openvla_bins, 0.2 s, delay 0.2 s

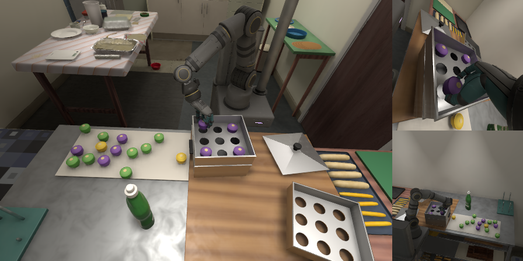R 32 -32 752, -4 68 73, 77 48 -41, 27, tips 13 13 104, 13 66 105, 5 38 54. Base. Camera 1554, 4 -68 -73

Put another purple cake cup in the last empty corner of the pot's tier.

127 133 135 128 128 128 36 128 128 128 128 128 128 128 128 128 128 128 128
